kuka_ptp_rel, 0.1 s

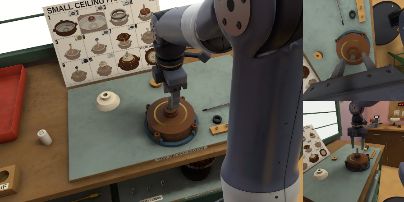R joints 13 21 98 0 61 -89, 436 -85 151, 1 0 -100, -97 25 -1, 53. Torso joints 436. Base. Camera 22 190 674, 61 -31 -73, -53 -84 -8

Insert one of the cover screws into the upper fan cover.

PTP_REL {A1 2.29, A2 -1.16, A3 1.58, A4 0.00, A5 -0.43, A6 -4.49}
GRIP(23.5)
